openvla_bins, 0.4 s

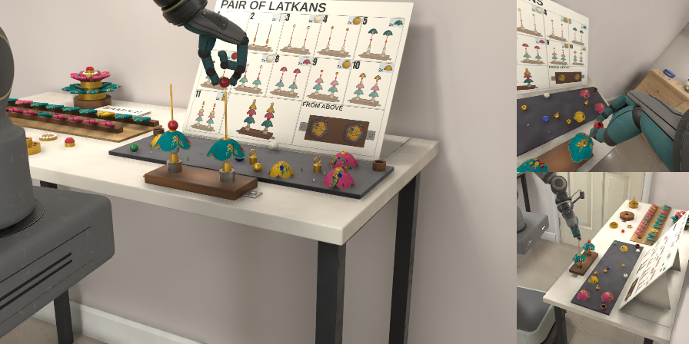R -49 -138 965, -3 81 59, 100 1 3, 5, tips 13 26 104, 13 51 105, 6 37 58. Camera 344, 0 -95 -31

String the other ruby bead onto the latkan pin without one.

128 147 134 128 128 128 0 129 128 128 128 128 128 128 128 128
